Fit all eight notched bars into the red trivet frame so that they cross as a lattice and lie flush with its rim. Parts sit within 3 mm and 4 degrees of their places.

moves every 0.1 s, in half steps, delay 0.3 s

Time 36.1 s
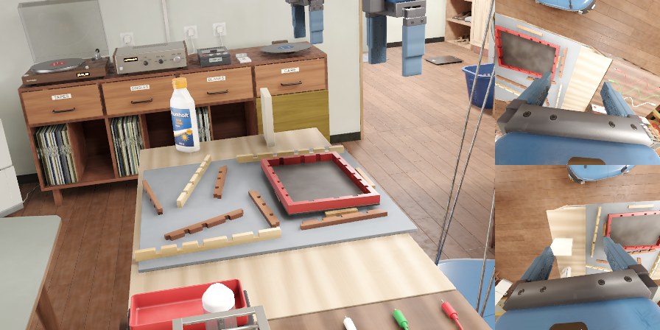C521 R529559591500600500528500404094e606519601 L551552472500600500528500404094e625517492

hold
B502502501
B508507503
B516513505
B523519507
B528524509
B531527511
B531527511
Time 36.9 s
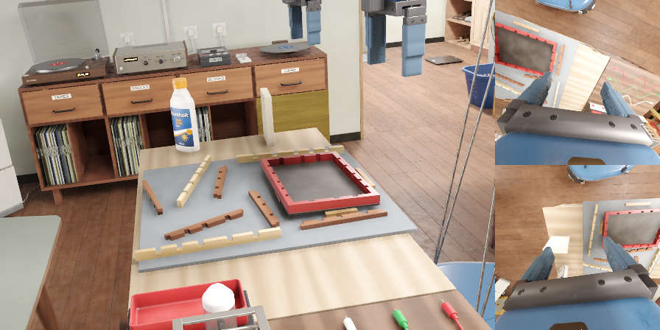C521 R525559583500600499529500404094e601519593 L549552465500600499530500405094e621517485

B529525510
B525522508
B520517506
B513510504
B505504502
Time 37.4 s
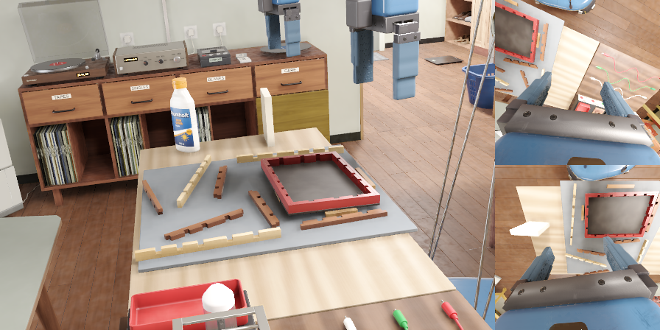C521 R511560558500600500533500406094e588519573 L540553441500600500533500406094e613517466

hold
hold
hold
hold
hold
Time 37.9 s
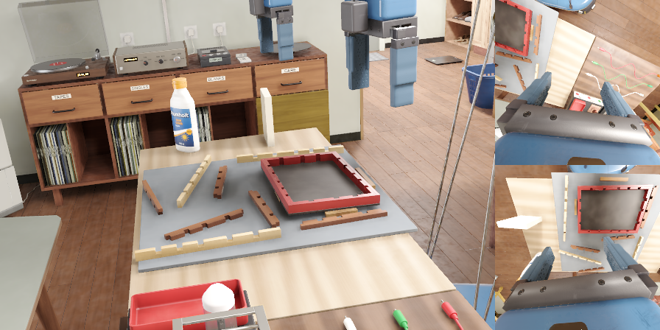C521 R509559554500600500534500406094e586519569 L538552437500600500534500406094e611517462

hold
hold
hold
hold
R503500508500504500460 L501498502500500500460
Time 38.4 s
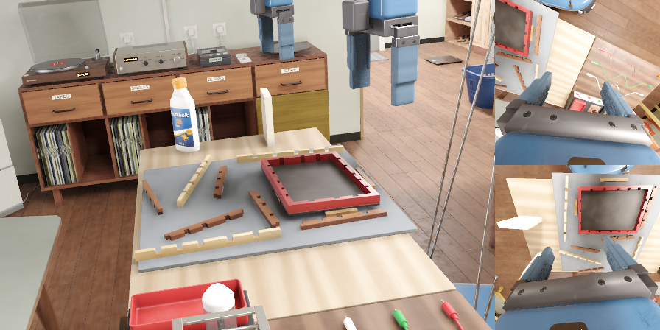C521 R509560554500600500534500406094e586519569 L538553437500600500534500406094e611517462

R505502514500508500460 L500500500500500500460
R509506526500516500460 L499500498500500500460
R514510539500526500460
R517510547500530500460 L500500500500500500460
R515510546500528500467 L501500502500500500460
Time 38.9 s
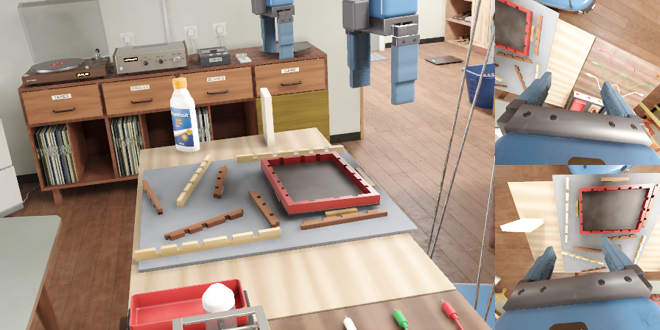C521 R510560557500600500530500404079e586519569 L538552437500600500534500406088e611517462

R511508534500520500500 L501498502500500500473
R507504520503512500500
R503500508503506500500
hold
hold
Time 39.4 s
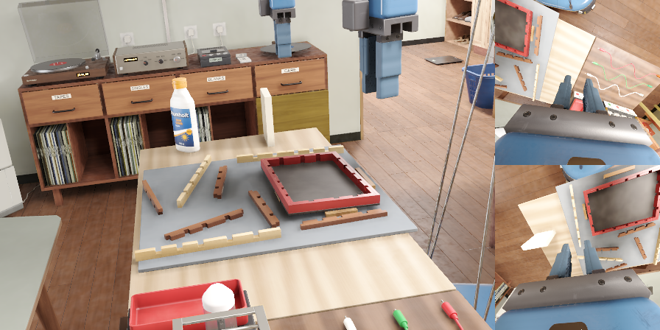C521 R513563568500600500506500400025e592520571 L538552437500600500534500406025e611517462

R500500500
hold
R500506500 L501506502
R500514500e500516500 L500516500e501516502
R500524500e500530500 L502526499e500530500
R500534500e500538500 L502534499e500538500
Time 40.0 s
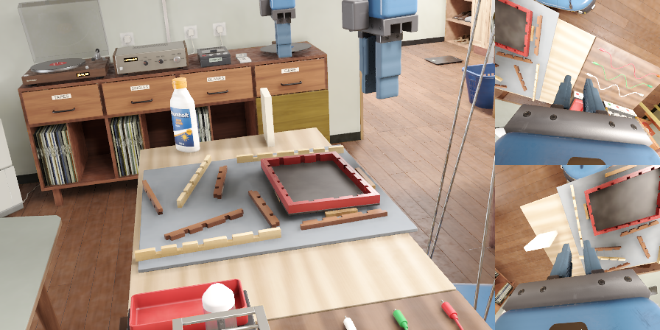C521 R513563568500600501505501400025e592520571 L538552437500600500534500406025e611517462

R500542500e500540500 L500542500e500540500
R500552500e503542500 L500550500e503542500
R500550500e503540500 L500548500e503542500
R502542499e502540499 L500542500e501540502
R500538500e500540500 L500538500e500540500
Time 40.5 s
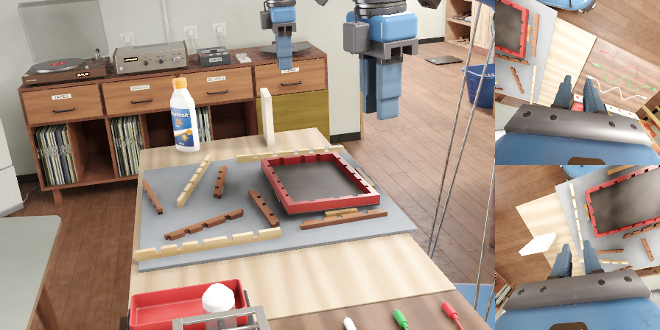C521 R513571568500600501505501400025e592527571 L539561437500600500534500406025e611524462

R500538500e500540500 L500540500e500540500
R500538500e500540500 L500538500e500540500
R500538500e500540500 L500538500e500540500
R501538502e500540500 L500536500e500540500
R501538502e500540500 L500538500e500540500
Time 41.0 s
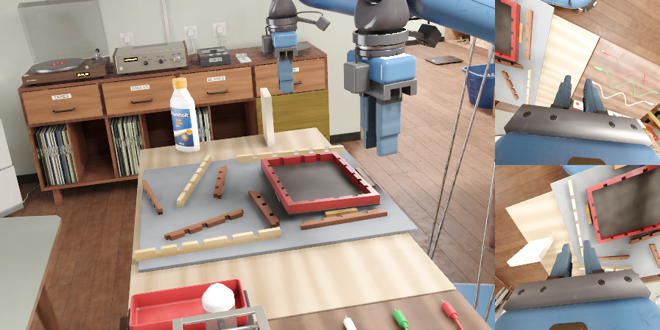C521 R513584568500600501505501400025e592541571 L538574437500600500534500406025e611538462

R500540500e500540500 L500540500e500540500
R500538500e500540500 L500538500e500540500
R500536500e500540500 L500538500e500540500
R500540500e500540500 L500540500e501540502
R500540500e500540500 L501540502e501540502
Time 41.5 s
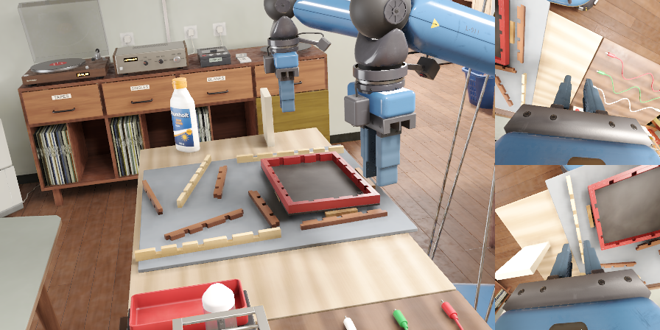C521 R513595568500600501505501400025e592550571 L538584437500600500534500406025e611547462

R500538500e500540500 L501538502e500540500
R500538500e500540500 L500538500e500540500
R500538500e500540500 L500538500e500540500
R500536500e500540500 L500536500e500540500
R500530500e498540501 L500530500e499540498
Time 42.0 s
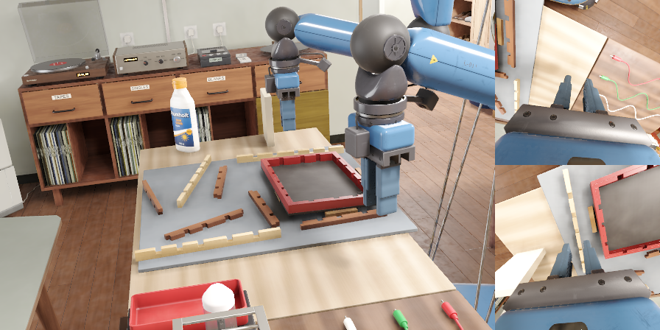C521 R513606568500600501505501400025e592561571 L538595437500600500534500406025e611558462

R500520500e497532500 L500520500e497532500
R502510499e500516500 L500510500e500516500
hold
hold
hold
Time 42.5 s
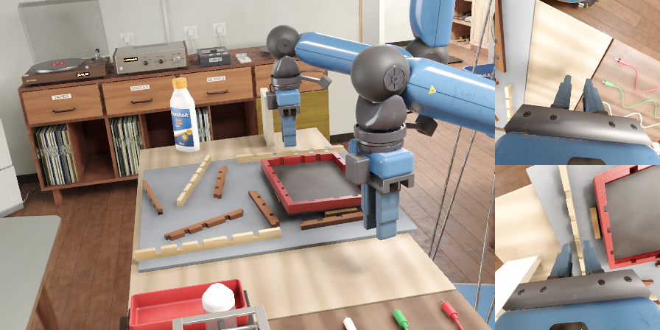C521 R513615568500600501505501400025e592572571 L538604437500600500534500406025e611569462

R500506500
R498514501
R498524501
R500530500
R502526499
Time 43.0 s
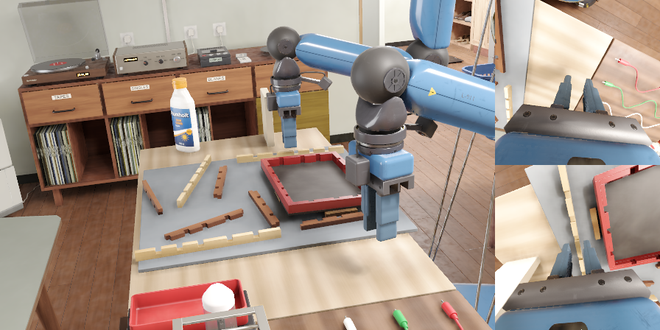C521 R513616568500600501505501400025e592572571 L538605437500600500534500406025e611569462

R500516500498500501475
R500508500
hold
hold
hold
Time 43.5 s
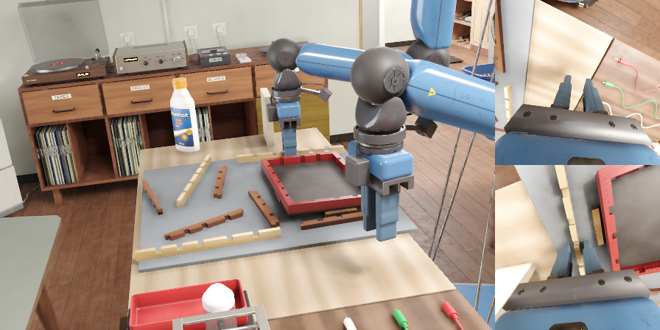C521 R513621568500600500505500400025e593572571 L538605437500600500534500406025e611569462

hold
R500496500
R504486495500504500500
R506474485500512500500
R515456469500530500500
R523444451498548501500
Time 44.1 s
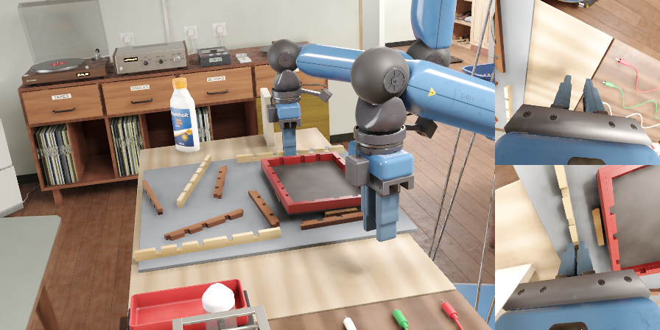C521 R513621568500600500505500400008e593572571 L538605437500600500534500406025e611569462

R530458433497564500500
R534480422496574501500
R538494420496576501500
R538500420496576501500
R536502418496578501500
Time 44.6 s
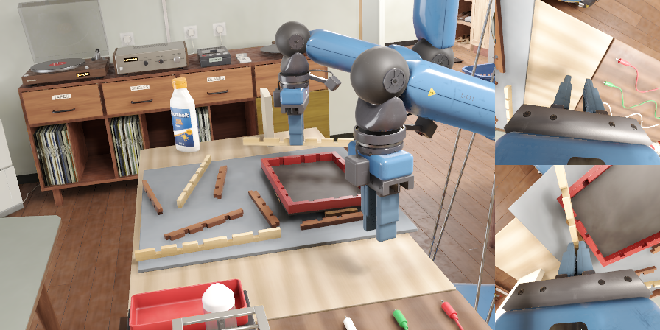C521 R518611557499600500470499405008e595572571 L538605437500600500534500406025e611569462

R536506418494578499500
R534516425494570499500
R530522436494560499500
R521518457496542501500
R511508477497524500500
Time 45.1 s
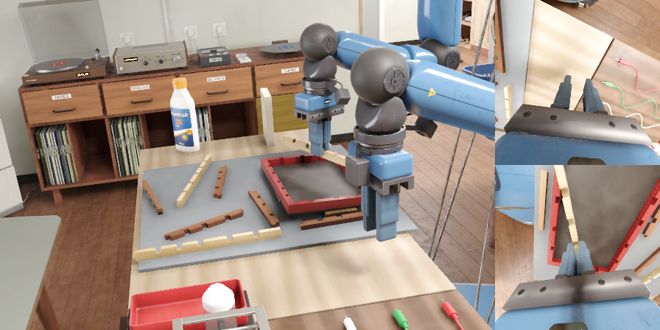C521 R530611533497600498410496456008e599572572 L538605437500600500534500406025e611569462

R504502489
hold
R500500500500500500500
hold
hold
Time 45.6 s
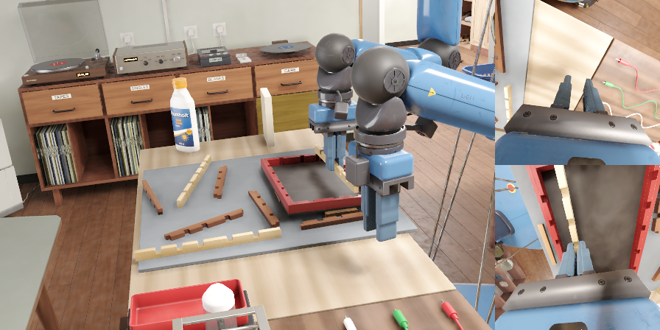C521 R534614524496600497402496482008e599572573 L538605437500600500534500406025e611569462

R500504500500502500500
R500506500498502501500
R500506500
R500504500
R497502500499498498500
R497502500
R498502501
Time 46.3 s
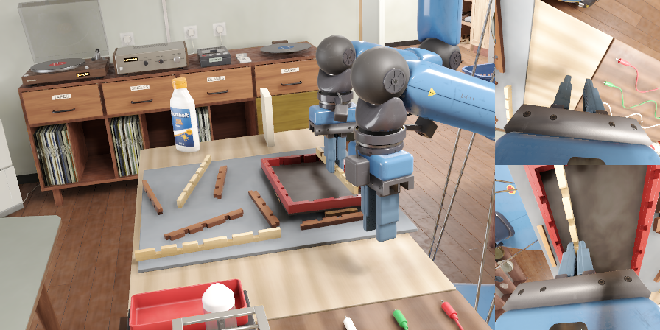C521 R534615524496600496402495483008e599572573 L538605437500600500534500406025e611569462

R501502502
R502502503501498502500
R501500502501500502500
R498500501503502500500
R497502500503502500500
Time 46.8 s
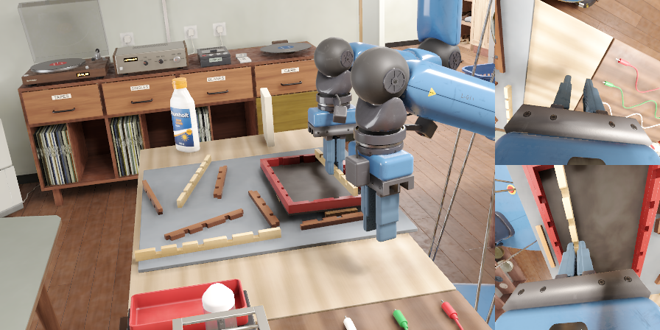C521 R533616524497600496402496482008e599572573 L538605437500600500534500406025e611569462

R499504498
R500508497
R502508499
R500508500
R500510500
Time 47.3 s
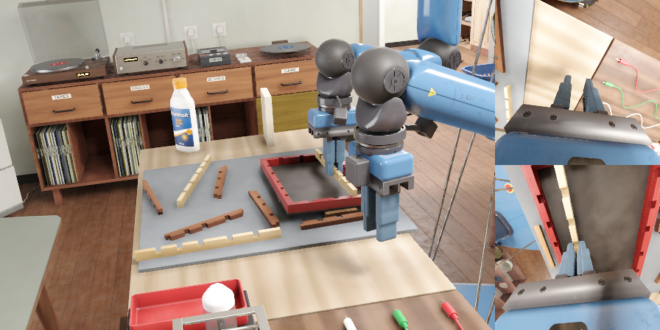C521 R533617524496600497402495483008e599572573 L538605437500600500534500406025e611569462

R500512500
R500508500
hold
hold
R500500500500500500519
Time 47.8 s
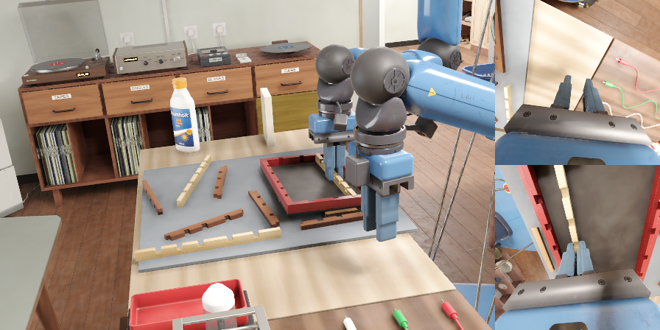C521 R533620524496600497402495483008e599572573 L538605437500600500534500406025e611569462

hold
hold
hold
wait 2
R501494504501496502500 L497500502
R500484510501488502500 L488500507500500503500
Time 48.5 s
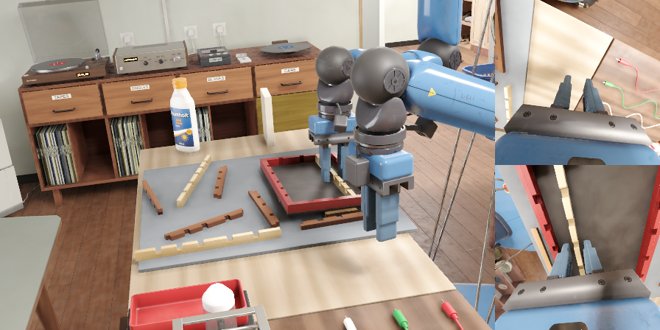C521 R533620524496600497402495483027e599572573 L538605437500600500534500406025e611569462

R498476524501474504500 L466504515499502506500
R497474542503456510500 L443508527497504510500
R495478556505442514497 L421510538496506515500
R490484564506430515500 L408510544498508517500
R491490569509426516500 L402510545498508517500
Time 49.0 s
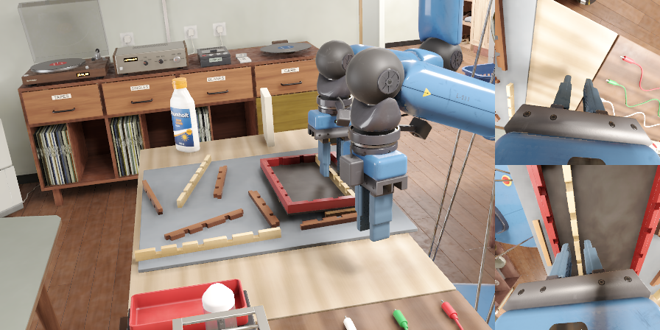C521 R533616528493600497405493468027e603572575 L533606439497600499533500406025e607568462

R491492569513426518500 L400512547496506518500
R491492569516424518500 L400512547496506518500
R491492569518426517500 L402512545496506518500
R492492563516432515500 L402510545494506519500
R494494552515442514500 L400510547494508519500
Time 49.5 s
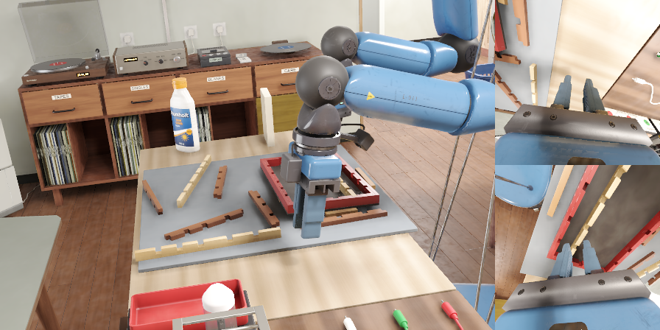C521 R530612547480598496448486416024e616569578 L507609452482598496527501404025e594563465

R495494536512460509500 L406510545496508518500
R497496520508478504500 L415510540496506515500
R499500508 L433506530497504512500
R500500503501498502500 L457502519497502510500
L480500507
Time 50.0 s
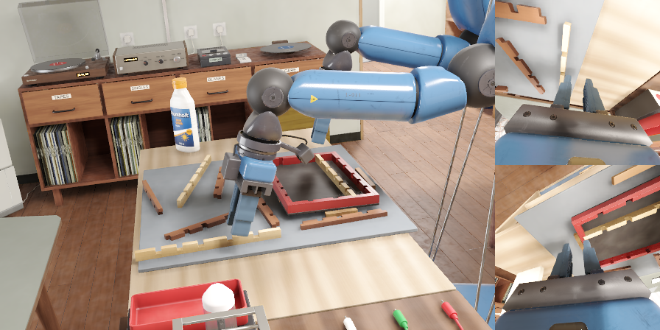C521 R528611560471596495496494400024e623568575 L483612463468595494521501402025e581556468

L494500502
hold
hold
hold
L500504500
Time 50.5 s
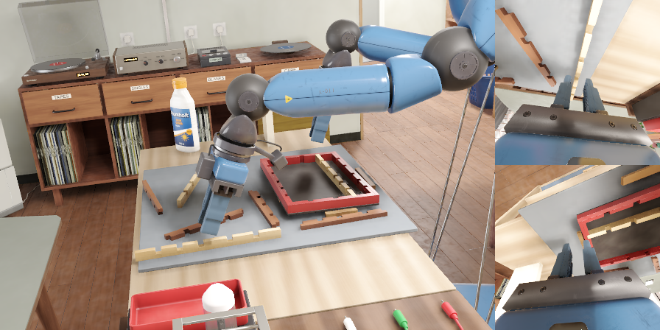C521 R528611561470595496501496400024e624568575 L472613467462592492519500402025e574550470

L500512500
L500522500
L500528500
L500524500
L500516500500500500475
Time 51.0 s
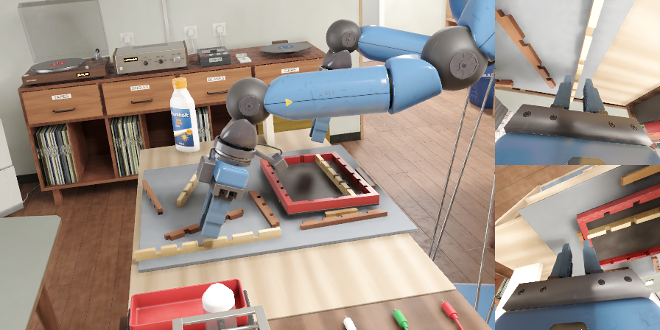C521 R528611561471595496500496400024e624568575 L472616467462592492519500402025e573550470

L500508500
hold
hold
hold
hold
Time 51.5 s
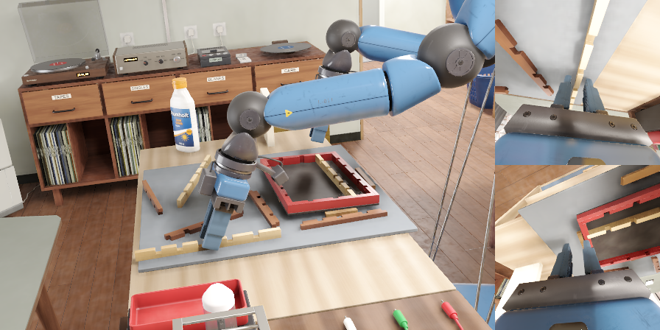C521 R528611561471595496500496400024e624568575 L472620467462592492519500402021e572549470

L501498502
L506486508502496499500
L512472516503488498500
L528454534504470495500
L543444555504452492500
L556456573506440491500
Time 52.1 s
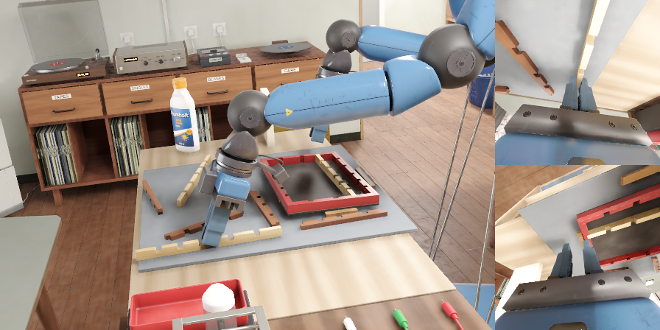C521 R528611561471595496500496400024e624568575 L472619468462592492520500402008e573549471

L564474582504432492500
L566488583502428493500
L565492584499426496500
L565494584496428498500
L566494586496428501500
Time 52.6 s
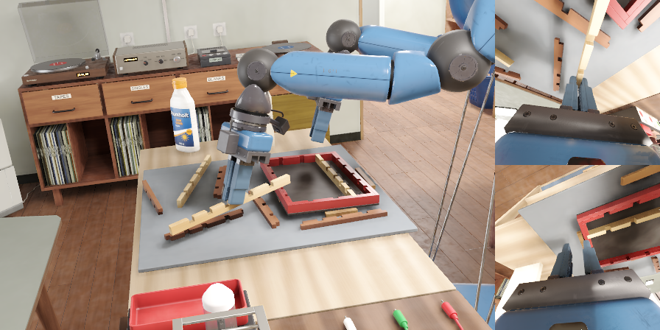C521 R528611561471595496500496400024e624568575 L486608486476595480567502426008e579553482

L568496584492428503500
L564502580491432504500
L555516571489440506500
L543528555491452504500
L528524534495470504500
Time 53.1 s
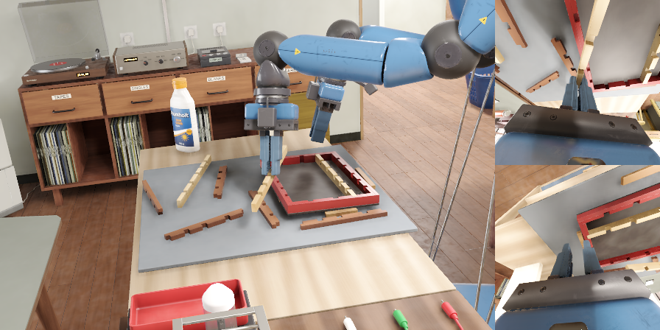C521 R528611561471595496500496400024e624568575 L503607508493594466598500479008e580550494

L512512516497486502500
R502500499 L504504505
hold
hold
hold
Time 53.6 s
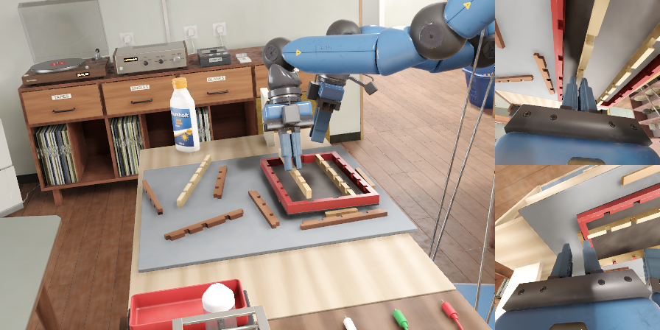C521 R528611561471595496500496400024e624568575 L513612521504591458598504517008e577544504

L502502499
L503504498
L500504497497500500500
L499504498
L499502498497498500500
L499502498
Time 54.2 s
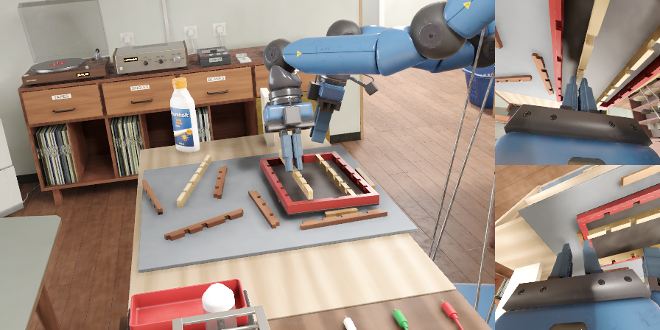C521 R528611561471595496500496400024e624568575 L513613520504591458598504517008e578544504

L498500504500498500500
L501500504
L501502502503500500500
hold
L500502500501502502500
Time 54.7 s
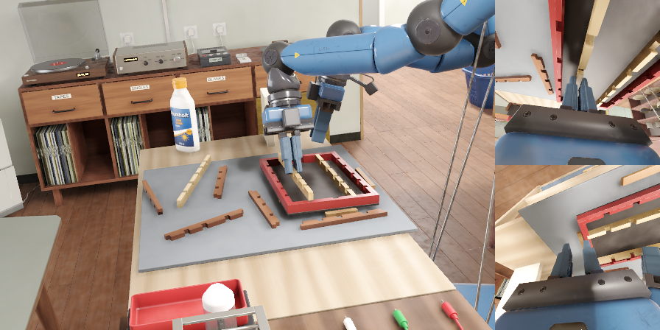C521 R528611561471595496500496400024e624568575 L513613521505590457598504518008e576543505

L498502501
L499504498502502499500
L499506498502500499500
L500508500
L500508500
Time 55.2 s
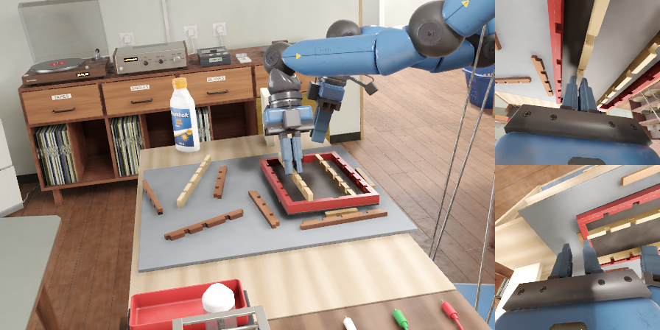C521 R528611561471595496500496400024e624568575 L513614521503591458598504518008e577544504

L500512500
L500512500
hold
hold
L502502499500500500518
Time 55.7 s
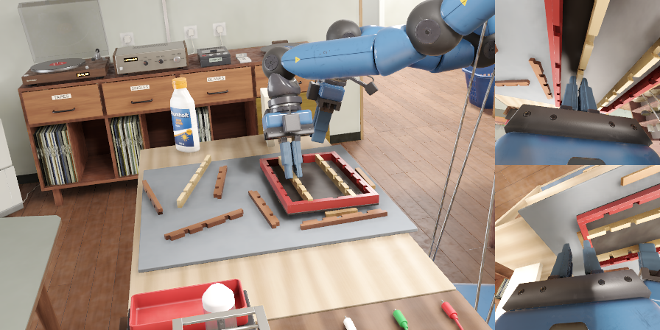C521 R528611561471595496500496400024e624568575 L512617520504591459598504518008e576542504

hold
hold
hold
hold
hold
L500496500
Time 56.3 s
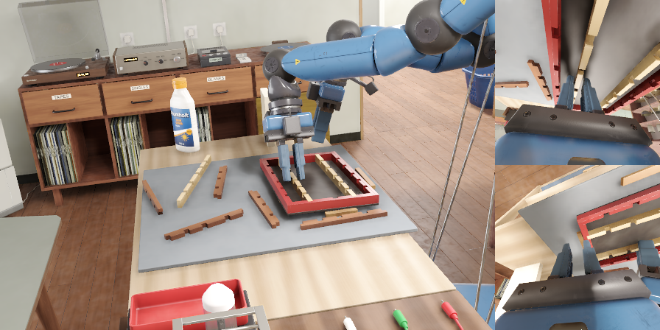C521 R528611561471595496500496400024e624568575 L513617520504591459598504518026e576543504

R490500497502494499500 L499488496501496502500
R478500494503488498500 L497476490504490505500
R455502486509474496500 L494464475513476510500
R430504480512462493500 L489458456519462516503
R412506476513452490500 L488458440524448519500
R404506471514446489500 L485462429530436520500
